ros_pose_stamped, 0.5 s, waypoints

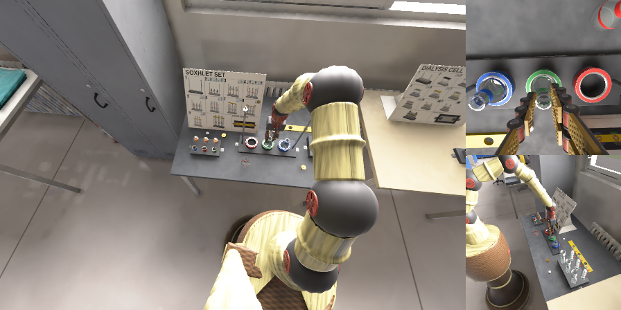R 597 155 828, 0 0 -100, -20 98 0, 24. Base. Camera 37 212 1736, 40 12 -91, 29 -96 0
pose: {position: {x: 0.5969, y: 0.1546, z: 0.8283}, orientation: {x: -0.100, y: 0.995, z: 0.002, w: 0.002}}
gripper: {position: 0.0237}
base: {forward: 0.0000, left: 0.0000, turn_left: 0.000}

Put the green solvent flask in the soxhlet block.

pose: {position: {x: 0.5970, y: 0.1552, z: 0.8285}, orientation: {x: -0.100, y: 0.995, z: 0.002, w: 0.001}}
gripper: {position: 0.0387}
base: {forward: -0.0001, left: 0.0000, turn_left: 0.000}
